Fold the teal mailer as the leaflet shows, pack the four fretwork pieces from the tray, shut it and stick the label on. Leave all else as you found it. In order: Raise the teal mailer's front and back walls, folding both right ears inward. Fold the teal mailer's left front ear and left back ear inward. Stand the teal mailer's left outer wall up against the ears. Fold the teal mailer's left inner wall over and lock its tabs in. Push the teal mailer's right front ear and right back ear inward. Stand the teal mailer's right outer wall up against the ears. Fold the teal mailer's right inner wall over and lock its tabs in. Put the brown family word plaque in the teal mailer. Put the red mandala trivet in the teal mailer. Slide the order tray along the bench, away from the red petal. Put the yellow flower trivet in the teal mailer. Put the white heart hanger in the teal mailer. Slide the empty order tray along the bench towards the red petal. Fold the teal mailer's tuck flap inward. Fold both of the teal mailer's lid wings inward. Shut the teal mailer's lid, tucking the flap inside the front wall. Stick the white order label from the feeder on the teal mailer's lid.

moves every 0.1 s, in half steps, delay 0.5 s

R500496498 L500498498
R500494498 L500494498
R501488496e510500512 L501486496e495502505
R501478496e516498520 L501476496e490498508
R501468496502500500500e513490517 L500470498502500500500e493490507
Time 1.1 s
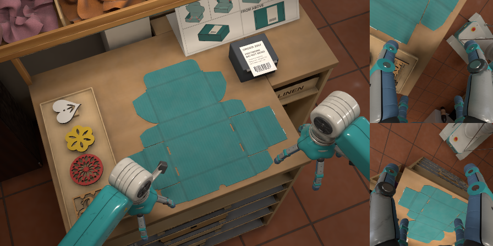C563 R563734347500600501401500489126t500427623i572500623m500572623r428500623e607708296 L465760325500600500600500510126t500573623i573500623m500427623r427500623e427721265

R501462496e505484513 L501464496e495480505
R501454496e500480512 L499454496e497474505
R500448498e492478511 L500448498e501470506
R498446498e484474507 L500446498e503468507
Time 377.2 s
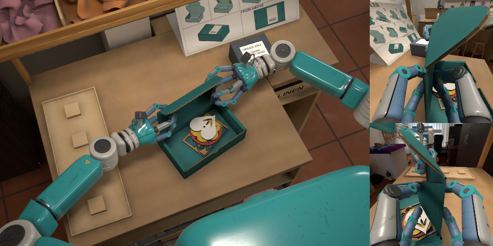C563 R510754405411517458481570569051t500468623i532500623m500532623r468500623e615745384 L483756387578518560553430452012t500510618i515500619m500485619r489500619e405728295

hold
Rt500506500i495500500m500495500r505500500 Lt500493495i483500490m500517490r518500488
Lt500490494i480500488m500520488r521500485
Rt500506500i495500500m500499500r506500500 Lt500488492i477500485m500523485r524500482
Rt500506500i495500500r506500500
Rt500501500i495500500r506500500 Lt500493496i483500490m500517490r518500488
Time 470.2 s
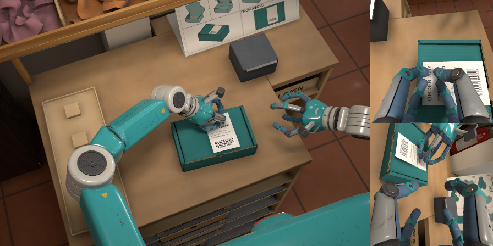C563 R554749386423549541533475591060t500464623i537500623m500537623r463500623e662746350 L515769392562577516570455445023t500513623i514500623m500477627r476500627e442704327

L504532489m500500501r508500497
L504528489m500498502r505500498
L505510487m500495503r503500499
L507492481
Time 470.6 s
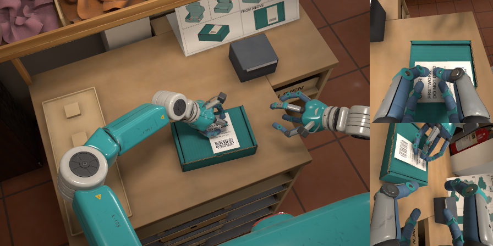C563 R554749386423549541533475591060t500464623i537500623m500537623r463500623e662746350 L516769388562576517570456444027t500514623i514500623m500473627r475500627e440703326

L509486469m500492504
L511490457m500495502r499500501
L507500468m500501500
L504508489m500505497
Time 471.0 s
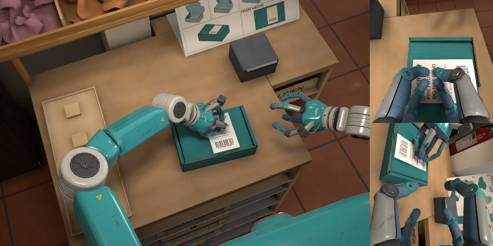C563 R554749386423549541533475591060t500464623i537500623m500537623r463500623e662746350 L516771388562577517570456444014t500514623i514500623m500486623r487500622e440703326

L501514496m500506497
L501514496m500505498
L502516494m500502499
L502514494
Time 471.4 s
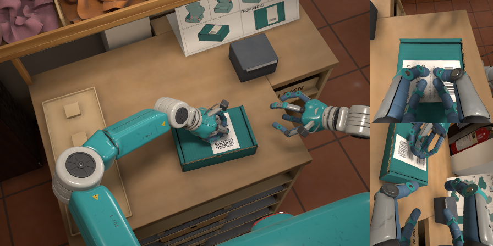C563 R554749386423549541533475591060t500464623i537500623m500537623r463500623e662746350 L518770381562577515570455445021t500513623i514500623m500479626r487500623e438700324

L502498494m500497501
L502482488m500495502r495500502e498476499
L507480473m500495502r495500502
L509486461m500498501r498500501
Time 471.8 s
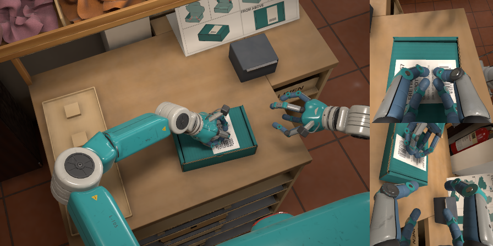C563 R554749386423549541533475591060t500464623i537500623m500537623r463500623e662746350 L518772380562577516570455445011t500513623i514500623m500489622r488500623e438701324

L508500471
L504506489r501500500
R500498500 L501512496
L501514496
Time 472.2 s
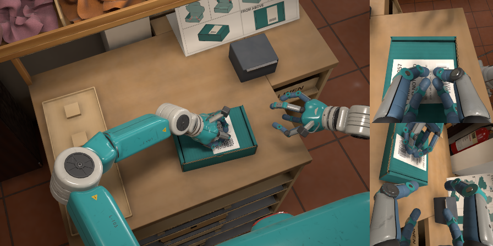C563 R554749386423549541533475591060t500464623i537500623m500537623r463500623e662746350 L518771378562577515570455445013t500513623i514500623m500487622r487500623e438697324

L501514496
L500516494r499500500
L501514496m500497502r497500501
Lm500495503r495500502
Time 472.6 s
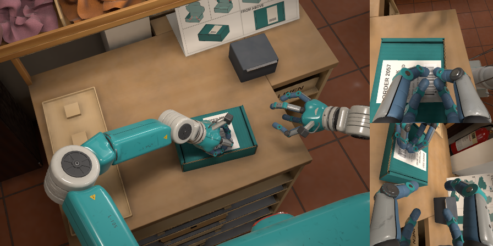C563 R554749386423549541533475591060t500464623i537500623m500537623r463500623e662746350 L519771374562577515570454445014t500513623i514500623m500486623r486500624e437696323

L501512498m500493504r494500503
Lm500492504r493500503
L501508498m500491505r492500504
L501486498m500490505r491500504
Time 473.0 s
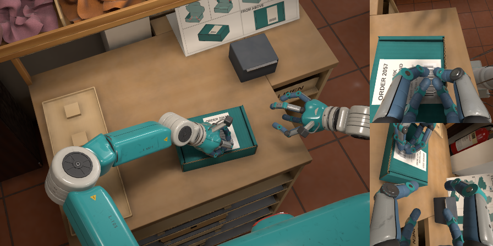C563 R554749386423549541533475591060t500464623i537500623m500537623r463500623e662746350 L519773373562577516570455445009t500513623i514500623m500491621r490500621e437697324

L497460497m500489505r490500504
L474436495r495500502
L452430492m500501499r501500499
L463454491m500504498r504500499
L487484495
Lm500503499r502500499
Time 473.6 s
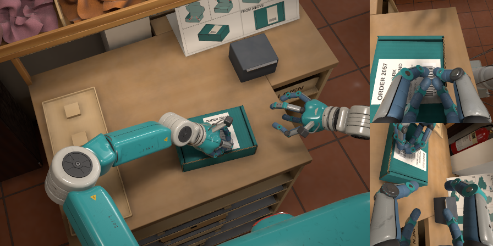C563 R554749386423549541533475591060t500464623i537500623m500537623r463500623e662746350 L519771373562577515570454445015t500513623i514500623m500485624r485500624e436695323

hold
L492496497t500504500i504500501m500497500r497500500
L457490485t500513500i512500500m500488500r488500500
L418484474t500520500i520500500m500480500r480500500
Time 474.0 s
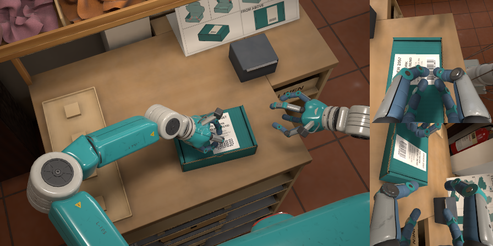C563 R554749386423549541533475591060t500464623i537500623m500537623r463500623e662746350 L512760372562577515570455445016t500513623i514500623m500485624r485500624e430690317

L399480467t500518500i519500500m500481500r481500500e438496430
L398478465e443494425
L402478466500500500500e448496423
L407480468e458500431
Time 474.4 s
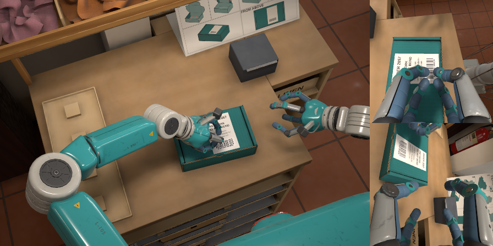C563 R554749386423549541533475591060t500464623i537500623m500537623r463500623e662746350 L511760372562577515570455445018t500516623i516500623m500484623r484500623e427690315

L441486480
Lr499500500
hold
hold
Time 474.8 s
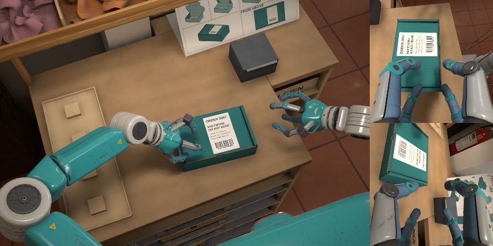C563 R554749386423549541533475591060t500464623i537500623m500537623r463500623e662746350 L489756365562577516570455445057t500536624i535500623m500465623r465500623e415690298

hold
hold
hold
hold
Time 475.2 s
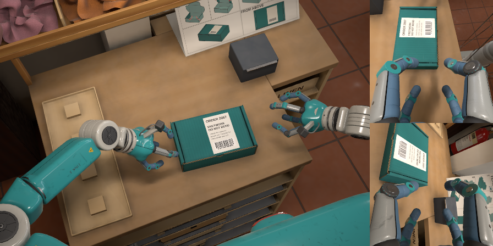C563 R554749386423549541533475591060t500464623i537500623m500537623r463500623e662746350 L479754362562577516570455445059t500536624i536500623m500464623r464500623e412690293

hold
hold
hold
hold
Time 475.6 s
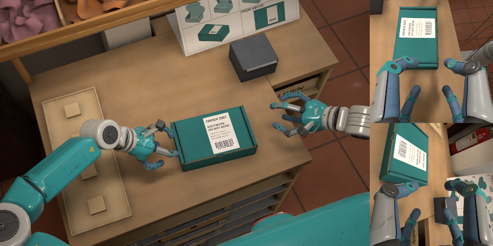C563 R554749386423549541533475591060t500464623i537500623m500537623r463500623e662746350 L479754362562577516570455445059t500536624i536500623m500463623r463500623e412690293

hold
hold
hold
hold
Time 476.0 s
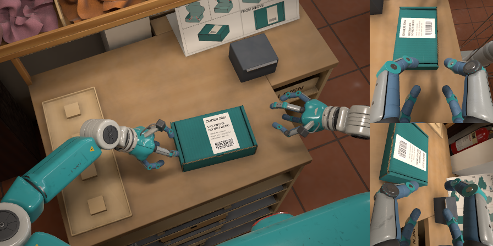C563 R554749386423549541533475591060t500464623i537500623m500537623r463500623e662746350 L479754362562577516570455445059t500536624i536500623m500463623r463500623e412690293

hold
hold
hold
hold
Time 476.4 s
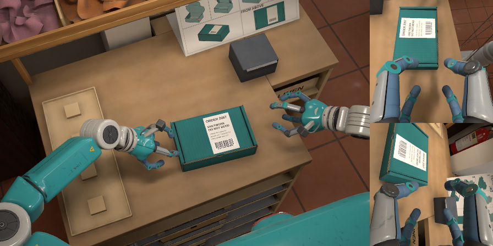C563 R554749386423549541533475591060t500464623i537500623m500537623r463500623e662746350 L479754362562577516570455445059t500536624i536500623m500463623r463500623e412690293

done
